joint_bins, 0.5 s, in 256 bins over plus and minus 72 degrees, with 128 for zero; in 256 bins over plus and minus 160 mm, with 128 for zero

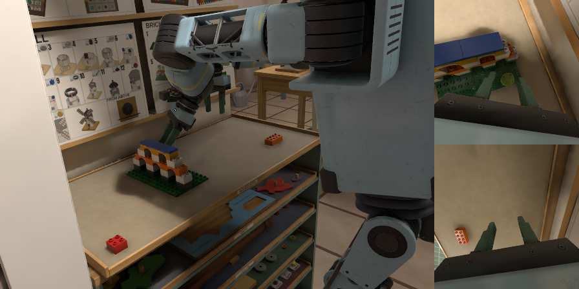R joints 76 17 -62 68 -120 98 128, 562 -139 930, -1 0 -100, 100 8 0, 47. L joints 99 3 -122 69 69 -80 131, 564 117 891, 33 48 -81, 83 -56 1, 47. Torso joints 501. Base. Camera -200 833 1305, 57 -73 -38, -80 -60 -5

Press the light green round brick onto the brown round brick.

128 128 128 127 128 128 128 108 147 150 130 184 130 113 151 165 128 128 128 128
